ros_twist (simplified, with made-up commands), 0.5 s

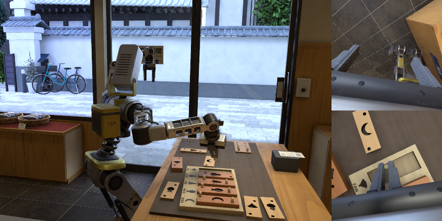R 242 -554 950, 43 30 -85, 57 -82 0, 9. L 432 377 1220, 0 0 -100, 0 -100 0, 110. Base. Camera -669 -1504 1403, 55 82 -19, 83 -55 2

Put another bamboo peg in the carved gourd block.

right_twist: {linear: {x: -0.137, y: -0.054, z: -0.030}, angular: {x: 0.00, y: 0.00, z: 0.08}}
right_gripper: {position: 0.000}
left_twist: {linear: {x: 0.000, y: 0.000, z: 0.000}, angular: {x: 0.00, y: 0.00, z: 0.00}}
left_gripper: {position: 0.110}
cmd_vel: {linear: {x: 0.000, y: 0.000}, angular: {z: 0.000}}
